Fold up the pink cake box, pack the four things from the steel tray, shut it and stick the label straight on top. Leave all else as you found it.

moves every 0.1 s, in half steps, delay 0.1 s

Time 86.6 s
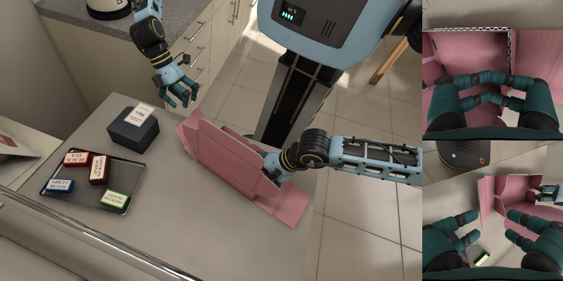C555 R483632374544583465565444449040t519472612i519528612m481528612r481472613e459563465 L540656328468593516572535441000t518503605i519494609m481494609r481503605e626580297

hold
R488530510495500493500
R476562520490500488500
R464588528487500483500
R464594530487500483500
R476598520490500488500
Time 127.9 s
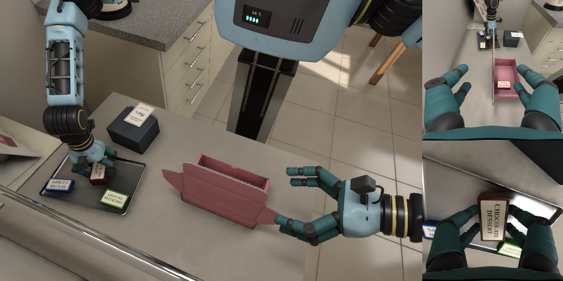C555 R421659332500600500599500513042t519472631i519531632m481530631r481471631e420567399 L538602289420550533537497593080t519548631i519452631m481452631r481548631e638565322

R504426501t500510497i500484496m500485496r500515496
R520398502500502500500e488458522
R552390506500508500500t500509498
R592410510500514500500
R628444513500520500500
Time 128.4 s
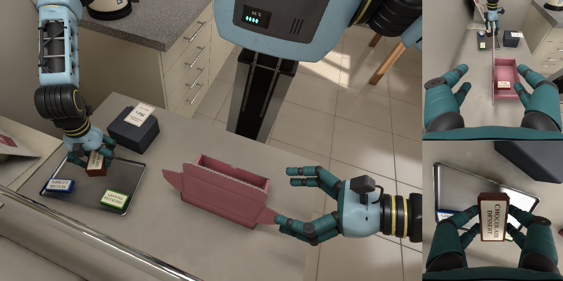C555 R426643333500600499599500511040t519473630i519529631m481529631r481472631e418561403 L538602289420550533537497593080t519548631i519452631m481452631r481548631e638565322

R650474513502522498500
R661492511502524498500
R662498504500526498500e519512434
R662502495500526498500e526512420
R658504484500526498500e537516405
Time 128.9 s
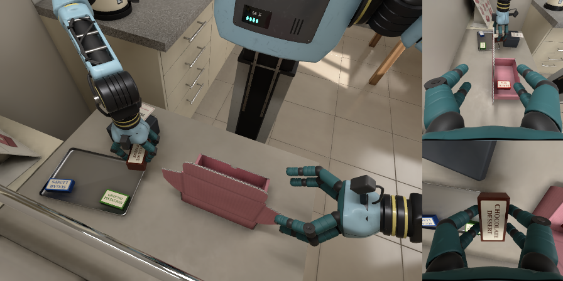C555 R457638334499600500600501494040t519473630i519529631m481529631r481472631e419560399 L538602288420550533537497593080t519548631i519452631m481452631r481548631e638565322

R654506473500526498500e552522394
R648506462500526498500e564526390
R642506453500526498500e577524391
R637506446498526500500
R634506441498528500500
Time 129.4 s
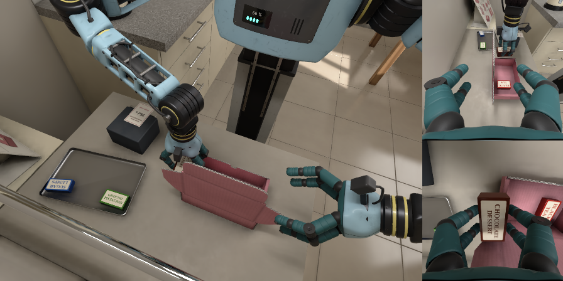C555 R488640327500600501597501475040t519473630i519529631m481529631r481472631e431564377 L538602288420550533537497593080t519548631i519452631m481452631r481548631e638565322

R612504451498522500500
R569502471498514498500
R529500489
hold
hold
